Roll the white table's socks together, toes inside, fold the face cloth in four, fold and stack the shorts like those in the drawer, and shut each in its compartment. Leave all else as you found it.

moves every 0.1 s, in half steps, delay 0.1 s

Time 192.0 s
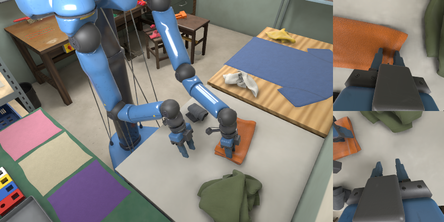C546 R520702380534591474440500420040e436684428 L570722391521597488451500413026e518661467

L499508502500500500490
L499508502500500500490
L499508502500500500490
hold
hold
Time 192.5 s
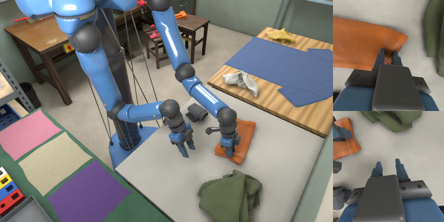C546 R520702380534591474440500420040e436684428 L570722391522597488451500413023e518661468

L498506499502500501493
L498506499502500501493
L499508502
hold
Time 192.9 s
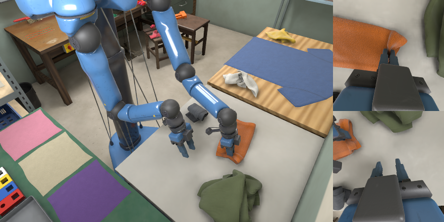C546 R520702380534591474440500420040e436684428 L570722391521597489451501413008e518661467

L499506502
hold
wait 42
L501496503497500501500
L500486504496500502500
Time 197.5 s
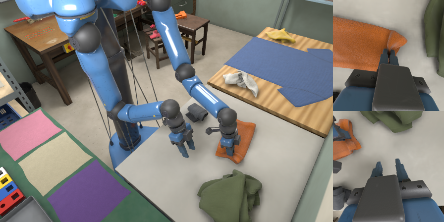C546 R520702380534591474440500420040e436684428 L570722391521597488451500413008e518661467

R500500500 L501480503495500504500
L502476504495500504500
L504474509494500503500
L507472511491500504500
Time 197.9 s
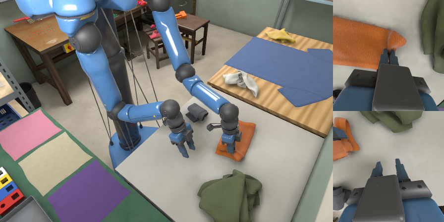C546 R520702380534591475440500420040e436684428 L571718392519597485451496413008e518663469

L508472514490500506500
L508472514490500506500
L510474515490500506500
L508476514490500506500
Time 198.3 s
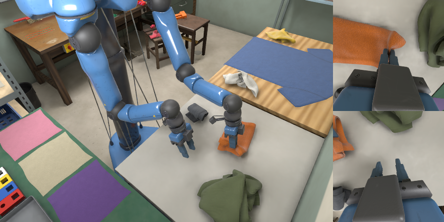C546 R520702380534591475440500420040e436684428 L572711395515596477452487413008e519665474

L509478517489500507500
L508482518487500506500
L510486519487500506500
L511486518489500507500
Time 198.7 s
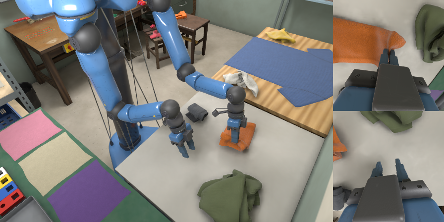C546 R520702380534591475440500420040e436684428 L574707399510594468452477415008e520668479

L511486518489500507500
L509486517487500506500
L511484518487500506500
L510484519489500507500
